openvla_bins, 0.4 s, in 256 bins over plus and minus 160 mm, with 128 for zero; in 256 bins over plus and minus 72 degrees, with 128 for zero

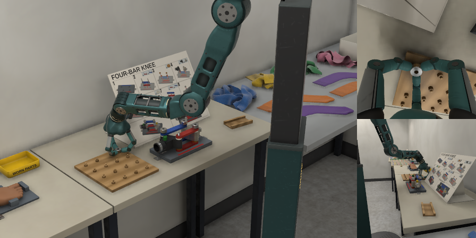R -227 128 2189, 1 91 43, 52 36 -77, 21, tips 0 -19 135, 16 9 136, -17 10 136. Base. Camera 1052, -1 -91 -42

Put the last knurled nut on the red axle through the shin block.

126 111 117 128 126 127 11 128 128 128 128 128 128 128 128 128 128 128 128
